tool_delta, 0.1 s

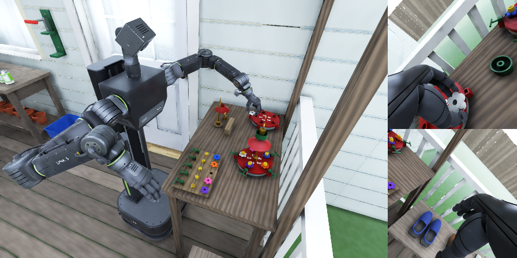R -150 525 369, 0 100 0, 95 0 -33, 81, tips 13 -10 103, 18 89 104, 3 90 105, -11 90 102, -24 88 86. L 343 661 988, 2 100 -2, -87 2 48, 31, tips 12 -17 104, 20 -60 105, 5 -61 105, -9 -36 47, -18 -35 43. Base. Camera 774, 0 62 78, 100 0 0

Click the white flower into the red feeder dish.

R500500500t500500500i500500500r500500500 L439493506500499500485t502489498i499505499m500505499r500500500l500500500 B500500500
